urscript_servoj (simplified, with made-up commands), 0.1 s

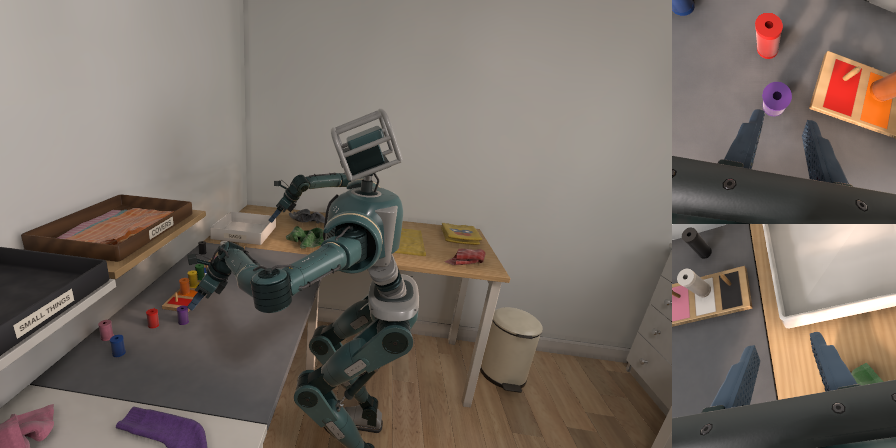R joints 101 83 -98 129 66 -67 -130, 449 -330 143, 58 1 -81, 1 -100 0, 52. L joints 84 64 -94 118 51 -68 -111, 512 286 71, 57 7 -82, 13 -99 0, 40. Torso joints 281. Base. Camera -22 1230 732, 11 -93 -35, -99 -14 6
right: servoj([1.7587, 1.4542, -1.7058, 2.2575, 1.1574, -1.1687, -2.2620])
right: rq_move(133)
left: servoj([1.4701, 1.1201, -1.6370, 2.0513, 0.8897, -1.1885, -1.9297])
left: rq_move(162)
set_torso([0.281])
set_base([0.000, 0.000, 0.0000])

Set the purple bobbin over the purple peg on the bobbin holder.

right: servoj([1.7590, 1.4536, -1.7055, 2.2576, 1.1571, -1.1696, -2.2616])
left: servoj([1.4670, 1.1442, -1.6355, 2.0535, 0.8916, -1.1798, -1.9392])
set_base([0.000, 0.000, -0.0003])
